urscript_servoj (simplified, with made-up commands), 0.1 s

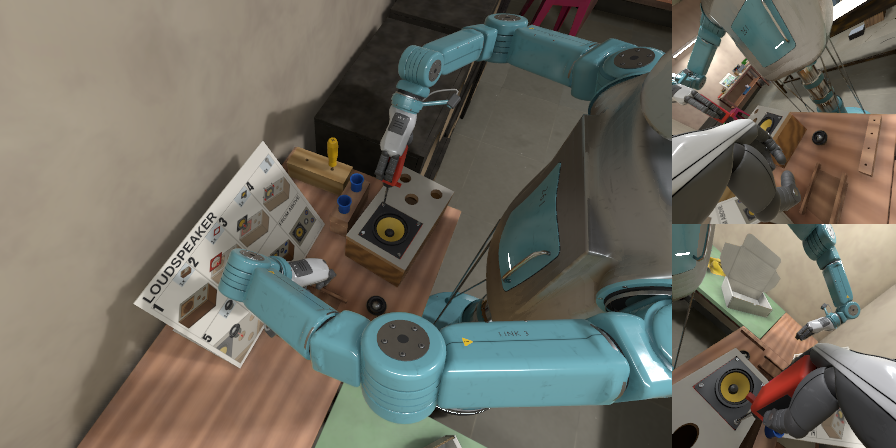R joints 69 48 -65 113 90 -64 -19, 413 -106 1076, -1 4 -100, 21 98 4, 35, tips 14 19 124, 20 70 125, 4 70 125. L joints 95 26 -120 52 -34 82 64, 501 201 1003, 0 0 -100, 63 78 0, 5, tips 17 -33 107, 18 -61 108, 6 -44 74. Torso joints 400. Base. Camera 378 436 1734, 15 -48 -87, -95 -30 0
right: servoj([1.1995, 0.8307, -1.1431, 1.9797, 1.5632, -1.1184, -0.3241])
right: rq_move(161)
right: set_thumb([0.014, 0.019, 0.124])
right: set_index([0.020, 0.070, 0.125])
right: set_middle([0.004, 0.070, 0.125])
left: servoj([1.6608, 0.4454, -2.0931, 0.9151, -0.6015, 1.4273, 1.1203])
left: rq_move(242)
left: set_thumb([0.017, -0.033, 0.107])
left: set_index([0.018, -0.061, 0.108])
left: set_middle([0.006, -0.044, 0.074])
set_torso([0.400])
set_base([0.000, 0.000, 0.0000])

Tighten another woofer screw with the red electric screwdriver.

right: servoj([1.1955, 0.8336, -1.1487, 1.9829, 1.5501, -1.1171, -0.3038])
right: rq_move(201)
right: set_thumb([0.017, 0.056, 0.112])
right: set_index([0.021, 0.044, 0.116])
right: set_middle([0.005, 0.055, 0.119])
left: servoj([1.6614, 0.4447, -2.0931, 0.9148, -0.6015, 1.4276, 1.1211])
left: rq_move(243)
left: set_thumb([0.018, -0.033, 0.107])
